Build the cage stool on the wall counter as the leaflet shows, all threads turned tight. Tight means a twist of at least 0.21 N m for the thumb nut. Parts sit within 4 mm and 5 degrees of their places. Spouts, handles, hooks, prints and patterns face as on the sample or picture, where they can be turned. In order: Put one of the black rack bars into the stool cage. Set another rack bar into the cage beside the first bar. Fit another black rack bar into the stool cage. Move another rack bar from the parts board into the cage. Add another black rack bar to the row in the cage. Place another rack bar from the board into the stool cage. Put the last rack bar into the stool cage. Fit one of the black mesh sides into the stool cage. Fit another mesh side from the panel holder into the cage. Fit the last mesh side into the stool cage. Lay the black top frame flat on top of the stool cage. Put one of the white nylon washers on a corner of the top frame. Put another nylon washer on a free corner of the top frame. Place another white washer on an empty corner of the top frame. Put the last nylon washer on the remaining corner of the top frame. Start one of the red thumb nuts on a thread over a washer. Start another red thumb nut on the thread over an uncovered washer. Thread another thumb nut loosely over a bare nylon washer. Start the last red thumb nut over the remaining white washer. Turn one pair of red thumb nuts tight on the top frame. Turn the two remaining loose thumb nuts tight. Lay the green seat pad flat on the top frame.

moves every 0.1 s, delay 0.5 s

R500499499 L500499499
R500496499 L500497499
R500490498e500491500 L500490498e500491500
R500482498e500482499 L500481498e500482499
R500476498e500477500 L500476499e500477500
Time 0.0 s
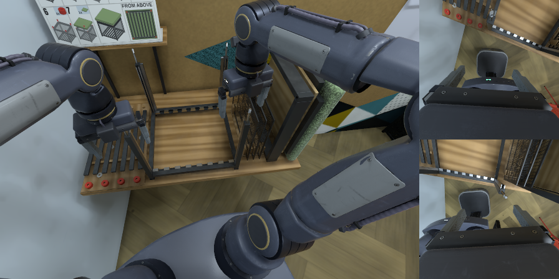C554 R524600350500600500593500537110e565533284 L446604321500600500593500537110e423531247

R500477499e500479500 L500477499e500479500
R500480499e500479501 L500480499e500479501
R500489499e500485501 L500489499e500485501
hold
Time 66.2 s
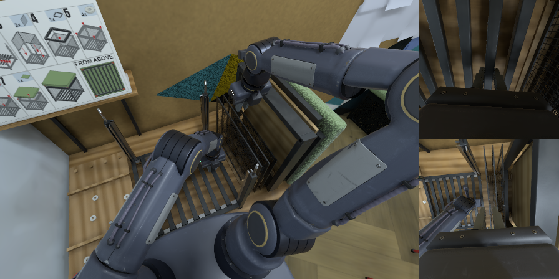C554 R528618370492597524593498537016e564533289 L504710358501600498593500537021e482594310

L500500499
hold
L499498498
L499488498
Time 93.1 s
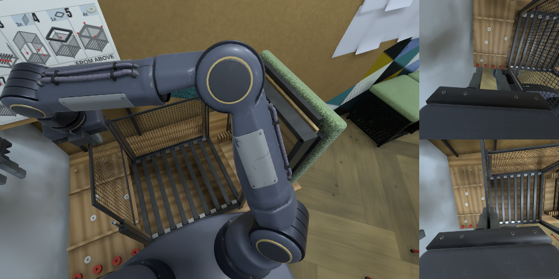C554 R423611330489596525593501537004e508544313 L383607302500600500593500537031e419532234

R502532499e488511505
R502522499500500500500e491509504
R502515500
R502507500
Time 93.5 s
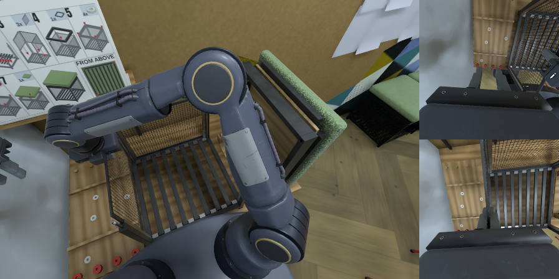C554 R423634330489596525593501537004e504548317 L383607302500600500593500537031e420532234

R502501500
hold
hold
R502497500500500500540
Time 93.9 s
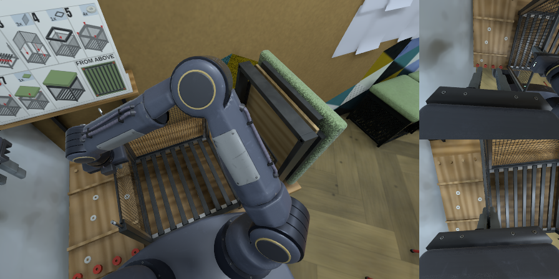C554 R423647330489596525593501537004e499553319 L383607302500600500593500537031e420532234

R502497500500500500540
R502496500500500500540
R502494500500500500540
R502484500499500500540
R501473499499500500540
R501460499498500499532
R504451500498500499500
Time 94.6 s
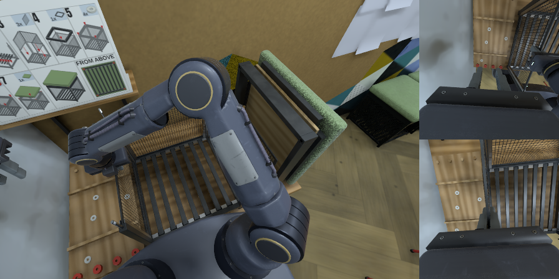C554 R423649330489596525593500537004e498554320 L383607302500600500593500537031e420532234

R515453504497500498500
R529460510496500498500
R541475516496500498500
R549489519497500498500e542490507
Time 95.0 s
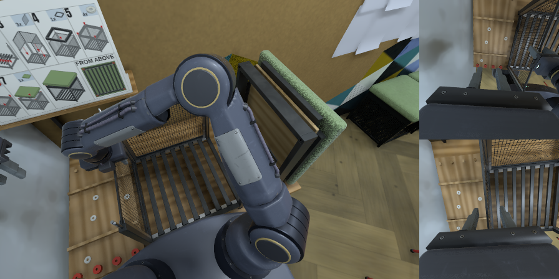C554 R423641330490596524593500537055e500552319 L383607302500600500593500537031e419532234

R552498520498500498500e543492506
R553500521498500498500
R552500520497500498500
R553499520497500498500
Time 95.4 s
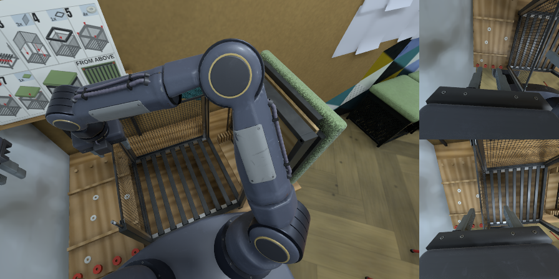C554 R431622333492598520593500537066e510546318 L383607302500600500593500537031e420532234

R552499520497500498500
R553500521497500498500
R553500521497501498500
R552500520497501498500
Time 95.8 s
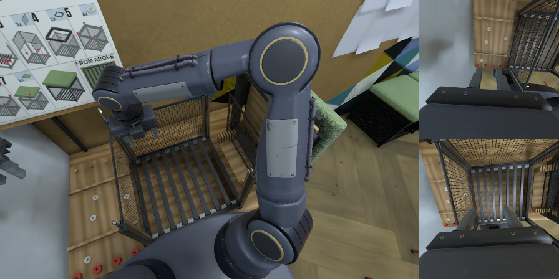C554 R453621341495599516593499538066e528541319 L383607302500600500593500537031e419532234

R552500520498500498500
R552500520498500498500
R551499520497500499500
R553499521497500498500
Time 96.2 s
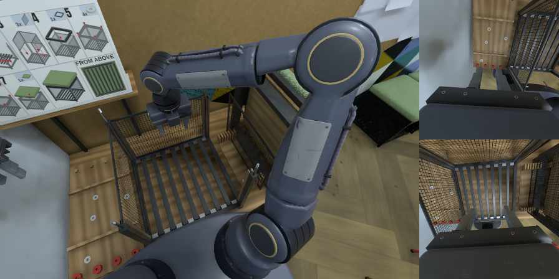C554 R475621350497599511593499538066e544539316 L383607302500600500593500537031e419532234

R552500520498500498500
R551501520498500498500
R551504520497500498500
R550510520
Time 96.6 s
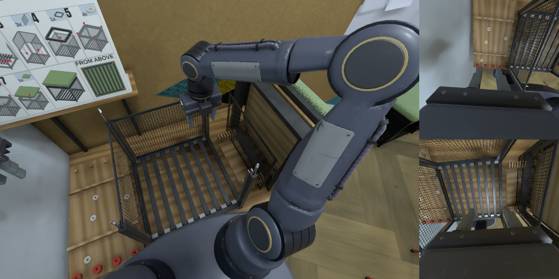C554 R497621359499600508593498537066e555537310 L383607302500600500593500537031e419532234

R539524515499500499500e508507511
R527535510499500499500e507510517
R516535505
R507526502
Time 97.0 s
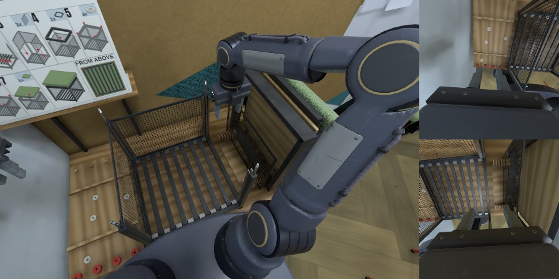C554 R519622368501600503593498538066e561537306 L383607302500600500593500537031e419532234

R503514500
R500504499
hold
hold
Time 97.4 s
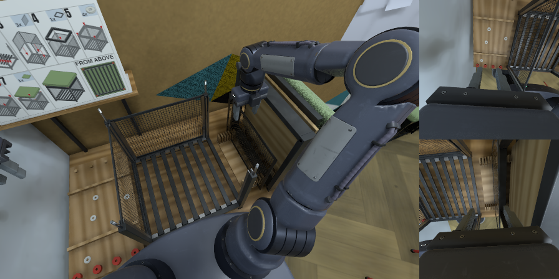C554 R534633374502600501593498538066e564540309 L383607302500600500593500537031e419532234

R500511499
R500524499
R500538499
R500546499
R503545500
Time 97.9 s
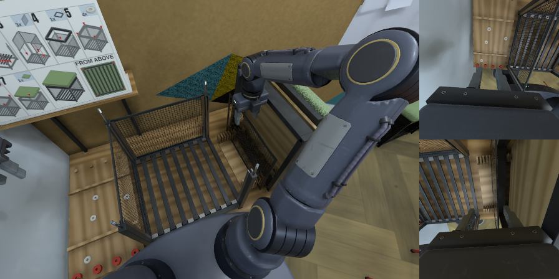C554 R536639374502600501593497538066e565542313 L383607302500600500593500537031e419532234

R507535502
R513521504
R517507506
R512501504
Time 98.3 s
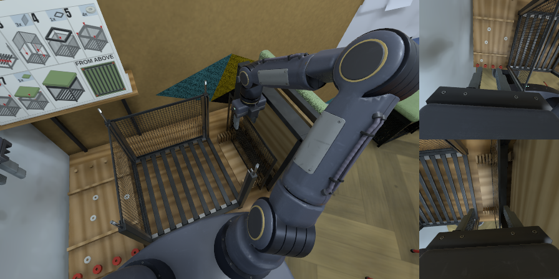C554 R536648374502600501593497538066e564544317 L383607302500600500593500537031e419532234

hold
R500499499
hold
R500499499500500500460
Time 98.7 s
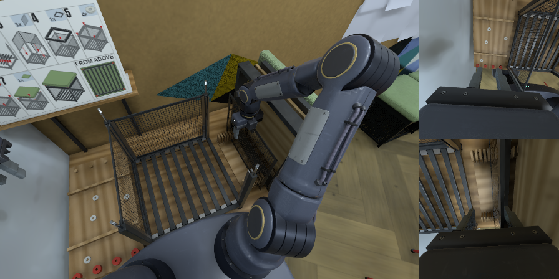C554 R538664375503600501593497538066e564550326 L383607302500600500593500537031e419532234

R500499499500500500460
R500499499500500500460
R500499499500500500460
R500499499500500500460
R500499499500500500471
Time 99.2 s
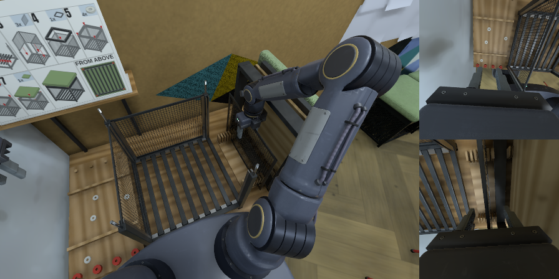C554 R541664377502600501593497538066e566551326 L383607302500600500593500537031e419532234

hold
hold
hold
hold
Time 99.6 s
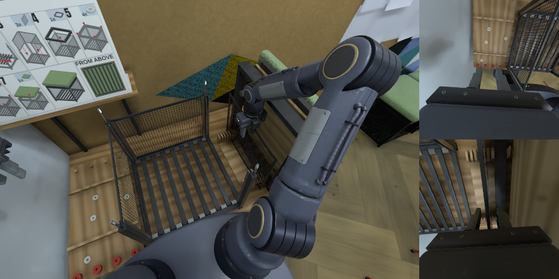C554 R541664377502600501593497538029e566551326 L383607302500600500593500537031e419532234

R499493498501500499500
R498486498501500498500
R497483498501500498500
R496483498501500497500
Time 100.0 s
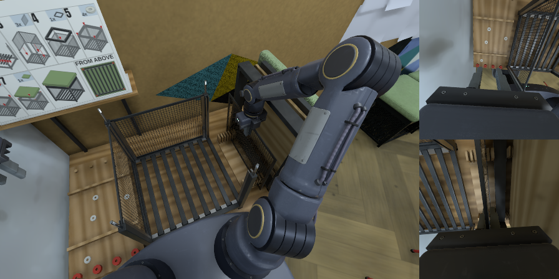C554 R541664377503600501593497538004e565551326 L383607302500600500593500537031e419532234

R494485496502500496500
R492485496502500496500
R491485496502500495500
R492484496502500496500
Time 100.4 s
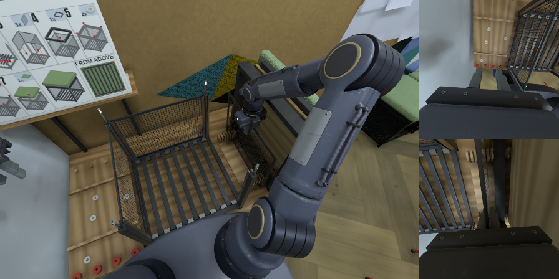C554 R541661376504600501593496537004e565549324 L383607302500600500593500537031e419532234

R494477496
R495468496
R495461496500500500500
R493456496
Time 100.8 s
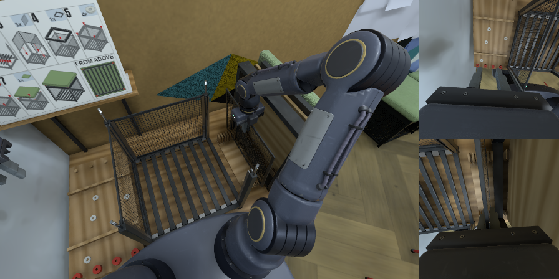C554 R538654375510599504592490537004e562546321 L383607302500600500593500537031e419532234

R492450495499500500500
R492444494
R491443494499500501500
R491442494
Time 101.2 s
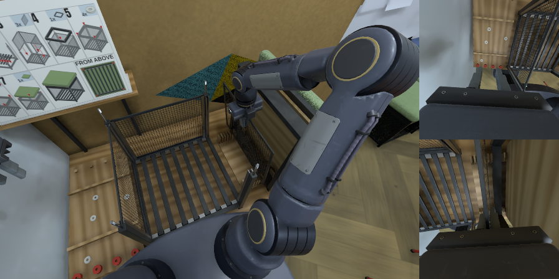C554 R535644374512599505592487537004e561542316 L383607302500600500593500537031e419532234

R491443493499500501500
R491443493499500501500
R492445494499500501500
R491444494
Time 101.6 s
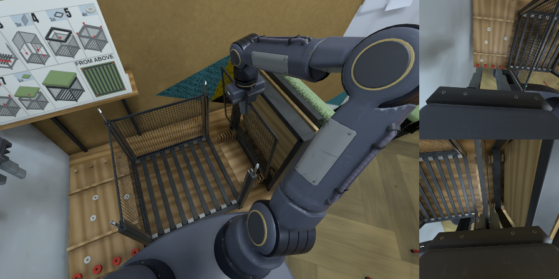C554 R532622372512599503592487537004e561538307 L383607302500600500593500537031e419532234

R488447493499500501500
R485455491
R478472489e495502509
R473489487500500500500
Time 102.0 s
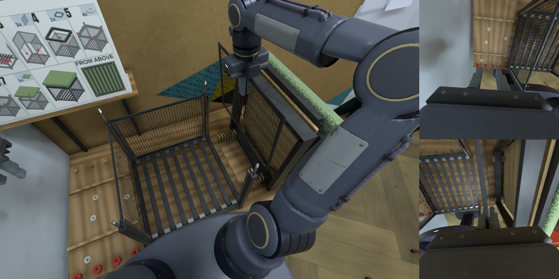C554 R528598370511599501592490537004e561535302 L383607302500600500593500537031e419532234

R474501488
R478505490
R487504493
hold
